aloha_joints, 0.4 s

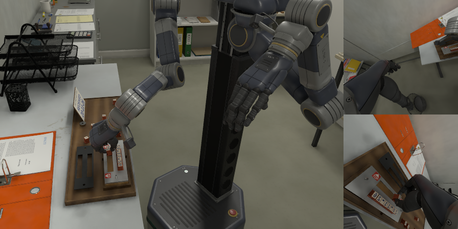R joints -56 49 31 51 -58 -96 45, 486 32 815, -32 -31 -90, 89 -42 -17, 3, tips 15 33 124, 16 57 126, 6 44 67, -10 41 59, -22 40 54. L joints -87 -67 146 114 81 -112 3, 322 430 1111, 0 0 -100, -100 0 0, 96, tips 15 12 123, 21 -106 124, 4 -106 125, -13 -107 122, -28 -104 102. Torso joints 576. Base. Camera 810 773 1461, -53 -66 -54, -80 61 4
[-1.523, -1.161, 2.547, 1.996, 1.407, -1.956, 0.058, 1.00, 0.015, 0.012, 0.123, 0.021, -0.106, 0.124, 0.004, -0.106, 0.125, -0.013, -0.107, 0.122, -0.028, -0.104, 0.102, -0.986, 0.847, 0.542, 0.890, -1.010, -1.669, 0.777, 0.03, 0.015, 0.033, 0.124, 0.016, 0.057, 0.126, 0.006, 0.044, 0.067, -0.010, 0.041, 0.059, -0.022, 0.040, 0.054, 0.576, 0.000, 0.000, 0.000]

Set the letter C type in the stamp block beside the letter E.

[-1.523, -1.161, 2.547, 1.995, 1.407, -1.956, 0.057, 1.00, 0.015, 0.012, 0.123, 0.021, -0.106, 0.124, 0.004, -0.106, 0.125, -0.013, -0.107, 0.122, -0.028, -0.104, 0.102, -0.989, 0.826, 0.546, 0.894, -0.998, -1.648, 0.790, 0.00, 0.016, 0.039, 0.123, 0.017, 0.051, 0.124, 0.006, 0.044, 0.067, -0.010, 0.041, 0.060, -0.021, 0.040, 0.055, 0.576, 0.000, 0.000, 0.000]
